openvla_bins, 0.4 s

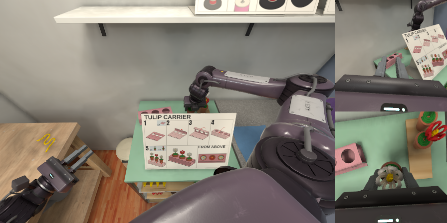R 143 -14 753, 0 39 92, 100 1 -1, 53. L -298 146 458, 56 -60 57, 80 57 -19, 22. Base. Head -32 47. Camera 1546, 0 -67 -74

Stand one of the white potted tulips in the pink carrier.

50 121 131 129 108 108 103 128 128 128 128 128 128 50 128 128 128 128 128
